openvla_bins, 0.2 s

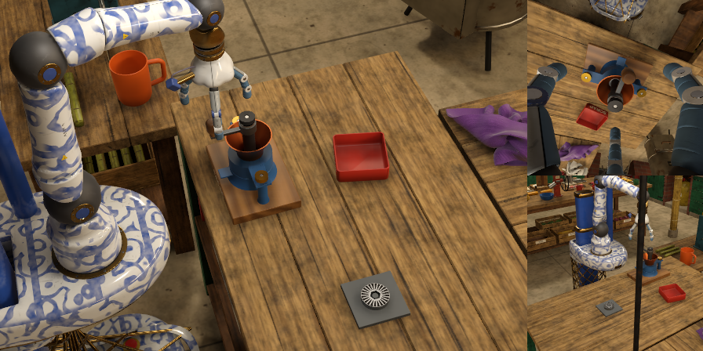R -97 -139 1790, 5 67 74, -9 -73 67, 133, tips 0 -74 147, 64 37 147, -64 37 147. Base. Camera 2295, -5 -67 -74

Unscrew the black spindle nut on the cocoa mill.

131 125 129 130 155 157 208 128 131 127 124 126 128 132 126 128 128 128 128
